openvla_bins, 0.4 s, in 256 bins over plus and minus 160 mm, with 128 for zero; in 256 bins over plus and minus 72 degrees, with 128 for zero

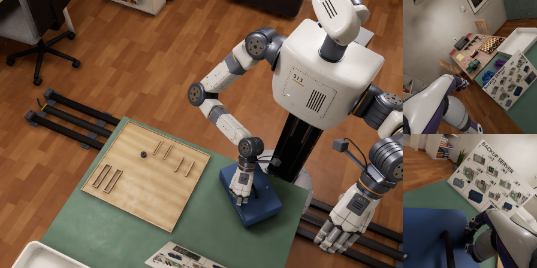R 159 243 1460, -3 56 83, -27 80 -55, 15, tips 11 30 123, 24 57 125, 6 64 126, -10 42 56, -22 41 51. L 314 214 912, -3 51 86, 62 -67 42, 96, tips 15 12 123, 21 -106 124, 4 -106 125, -13 -107 122, -28 -104 102. Base. Camera 1487, 3 -51 -86

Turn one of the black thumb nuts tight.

129 128 128 127 152 166 0 129 128 127 128 128 128 128 128 128 128 128 128 128 128 128 128 128 128 128 128 128 255 128 128 128 128 128 128 128 128 128 128 128 128 128 128 128 128 128 128
